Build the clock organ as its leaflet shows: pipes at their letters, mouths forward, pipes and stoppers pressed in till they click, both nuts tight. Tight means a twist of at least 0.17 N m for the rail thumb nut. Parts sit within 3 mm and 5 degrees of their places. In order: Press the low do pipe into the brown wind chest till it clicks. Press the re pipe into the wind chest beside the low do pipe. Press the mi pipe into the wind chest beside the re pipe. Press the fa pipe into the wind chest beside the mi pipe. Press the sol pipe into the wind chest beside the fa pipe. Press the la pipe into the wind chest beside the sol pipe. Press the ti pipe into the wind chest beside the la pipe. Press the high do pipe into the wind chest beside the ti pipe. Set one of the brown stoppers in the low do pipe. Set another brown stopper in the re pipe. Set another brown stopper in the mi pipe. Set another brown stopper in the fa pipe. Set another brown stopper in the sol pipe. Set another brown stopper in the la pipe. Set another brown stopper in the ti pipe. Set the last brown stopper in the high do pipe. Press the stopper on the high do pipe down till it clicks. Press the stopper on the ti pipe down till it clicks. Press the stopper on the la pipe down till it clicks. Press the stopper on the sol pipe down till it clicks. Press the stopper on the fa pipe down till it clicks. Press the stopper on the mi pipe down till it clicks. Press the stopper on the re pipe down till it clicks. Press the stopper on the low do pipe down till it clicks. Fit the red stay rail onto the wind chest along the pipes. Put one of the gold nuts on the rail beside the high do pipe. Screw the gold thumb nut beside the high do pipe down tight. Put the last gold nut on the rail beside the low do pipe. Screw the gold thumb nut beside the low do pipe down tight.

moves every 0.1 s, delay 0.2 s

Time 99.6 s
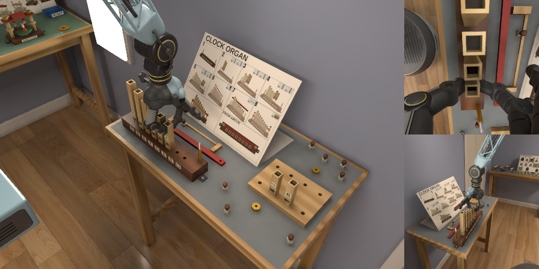C543 R477663436504600505575494566014t500481673i530595677m500518676r470603674e432497390

R501500500
R500498500
R500497500
hold
hold
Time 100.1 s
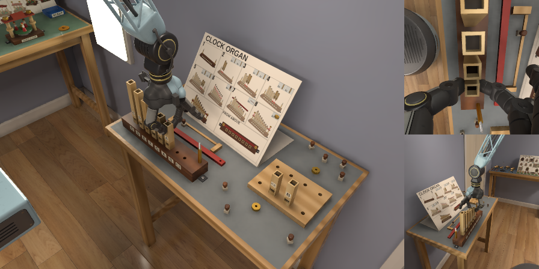C543 R477663436503600504575495566015t500480674i530595677m500518676r470603674e431496389

R500499500t500517493m500474488r500503498
Rt500501500m500499500r500501500
Rt500499500m500500501
R500498500m500500499
R500488500t500500499m500500499
R502476499t500500499i500502499m500501499
R509466494t500495500i500507497m500505500r500505497
